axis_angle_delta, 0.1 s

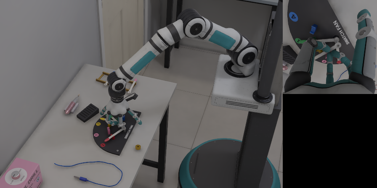R 576 356 853, 0 0 -100, 10 99 0, 8, tips 0 -12 134, 98 -32 141, 7 10 133, -7 10 134, -97 -31 141. Base. Camera 118 1764 2300, 18 -74 -65, -97 -24 0

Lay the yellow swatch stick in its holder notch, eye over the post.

position: 0.0 0.0 -0.4; rotation: 0.44 -0.84 -0.32 0.1; gripper: 0.0; thumb: 0.0 0.5 -0.3; index: 0.0 0.0 0.0; middle: -0.2 -0.4 -0.4; ring: 0.1 -0.3 -0.2; little: 0.0 0.0 0.0
base: 0.0 0.0 0.0
